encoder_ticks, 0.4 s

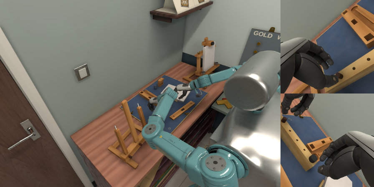R joints 74 68 -85 122 32 -45 56, 511 -247 923, 22 4 -97, 92 31 23, 8, tips 15 35 125, 24 58 125, 6 58 125. L joints 75 -3 -78 73 28 -88 79, 561 -61 901, 0 0 -100, -99 -13 0, 24, tips 15 -27 124, 24 -66 125, 7 -67 125. Torso joints 297. Base. Camera 59 535 1696, 56 -53 -64, -71 -70 -6
2893,2826,1083,3438,2417,1532,2684,8,15,35,125,24,58,125,6,58,125,2901,2017,1156,2880,2369,1050,2946,24,15,-27,124,24,-66,125,7,-67,125,297,0,0,2048

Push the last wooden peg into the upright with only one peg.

2893,2826,1082,3438,2417,1533,2684,8,15,35,125,24,59,125,6,59,125,2900,2021,1130,2875,2374,1071,2964,24,15,-27,125,24,-67,125,7,-67,125,297,0,0,2048
